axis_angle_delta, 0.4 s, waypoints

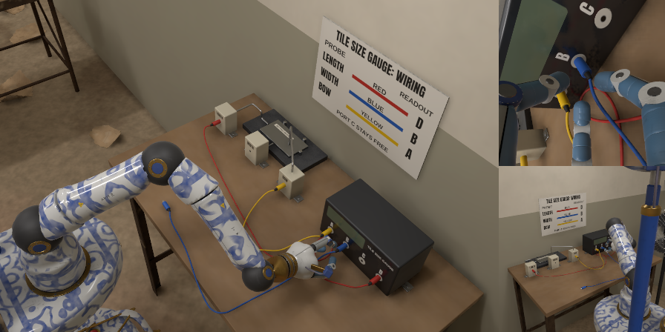R 632 -381 70, 90 -2 -43, -43 3 -90, 28, tips 0 -22 146, 19 11 146, -19 11 147. Base. Camera 24 -820 1166, 42 53 -73, 80 -61 1

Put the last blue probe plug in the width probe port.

position: -1.4 0.0 2.2; rotation: 0.02 1.00 0.02 8.3; gripper: 2.8; thumb: 0.0 0.0 0.0; index: 0.0 0.0 0.0; middle: 0.0 0.0 0.0
base: 0.0 0.0 0.0
